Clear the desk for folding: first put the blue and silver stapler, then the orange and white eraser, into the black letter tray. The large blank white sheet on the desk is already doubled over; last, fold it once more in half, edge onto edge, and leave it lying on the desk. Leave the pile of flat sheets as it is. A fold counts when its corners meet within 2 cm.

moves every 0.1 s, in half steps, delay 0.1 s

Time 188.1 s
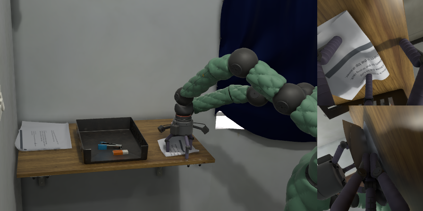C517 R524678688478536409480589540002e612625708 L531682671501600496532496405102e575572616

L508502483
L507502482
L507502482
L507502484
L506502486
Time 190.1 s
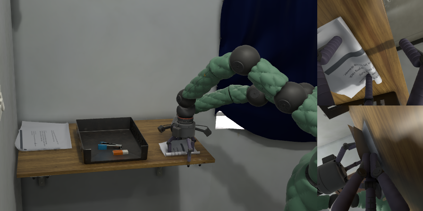C517 R524678687478536409480589540002e612625708 L533682665501600496532496405102e575569611

hold
hold
hold
hold
hold
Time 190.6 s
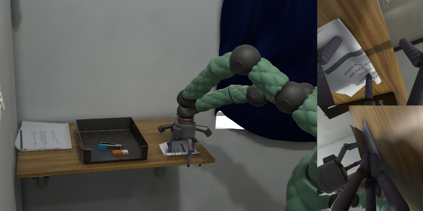C517 R524678687478536409480589540002e612625708 L533682664501600496532496405102e575568611

hold
hold
hold
hold
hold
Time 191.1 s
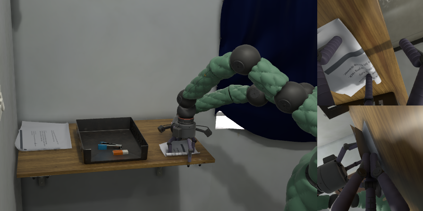C517 R524678687478536409480589540002e612625708 L533682664501600496532496405102e575568611

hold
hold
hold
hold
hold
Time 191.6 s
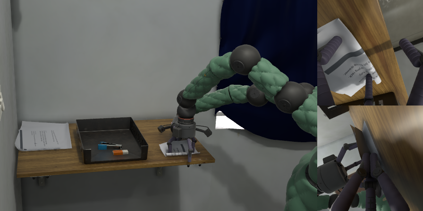C517 R524678687478536409480589540002e612625708 L533682664501600496532496405102e575568611

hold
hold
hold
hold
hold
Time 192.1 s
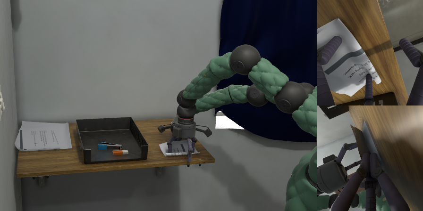C517 R524678687478536409480589540002e612625708 L533682664501600496532496405102e575568611

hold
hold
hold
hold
L504502493
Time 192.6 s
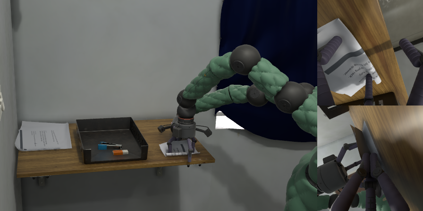C517 R524678687478536409480589540002e612625708 L533682664501600496532496405102e575568611

L506502489
L507502487
L507502484
L507502484
L507502484
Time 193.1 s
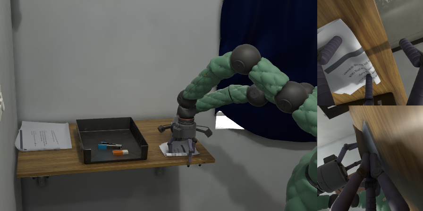C517 R524678687478536409480590540002e612625708 L534682663501600496532496405102e576567610

L507502484
L507502487
hold
L506502491
hold
